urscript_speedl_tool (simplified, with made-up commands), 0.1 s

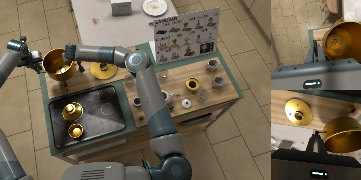R -328 1112 712, -13 88 45, -96 0 -29, 14. L -554 1114 643, -5 99 16, 96 0 30, 14. Base. Camera 1294, 0 91 41, 100 0 0

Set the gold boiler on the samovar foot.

right: speedl(in_tool([0.125, 0.003, -0.136, -0.01, 0.01, -0.04]), a=5)
right: rq_move(255)
left: speedl(in_tool([-0.169, -0.007, -0.094, 0.00, 0.00, 0.00]), a=5)
left: rq_move(255)
set_base([0.000, 0.000, 0.00])
